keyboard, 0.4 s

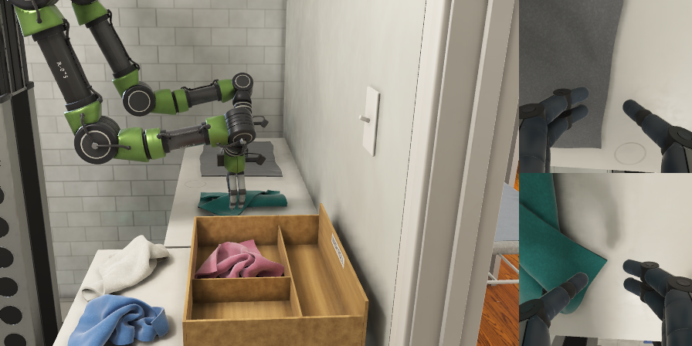R -63 545 1365, 0 100 0, 24 0 -97, 40, tips 0 -29 145, 12 28 147, -12 28 146. L -49 530 1721, 0 100 0, 7 0 -100, 38, tips 0 29 145, 12 -27 146, -12 -27 146. Base. Camera 602, 0 32 95, 100 -1 0

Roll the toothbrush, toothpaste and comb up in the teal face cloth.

R> f26 w8 L> x1
